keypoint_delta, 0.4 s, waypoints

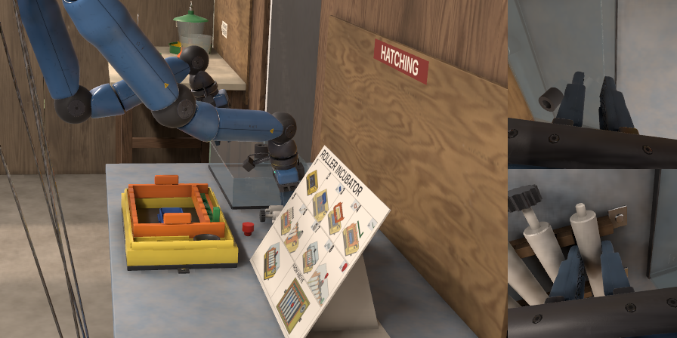R 118 679 2013, 14 97 20, -18 -17 97, 24. L -57 546 2171, 36 93 12, -93 35 7, 22. Base. Camera 710, 1 28 96, 100 -5 0

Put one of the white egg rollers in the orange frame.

R501497500496500507498503492 L500499500499501499499501500 B500500500
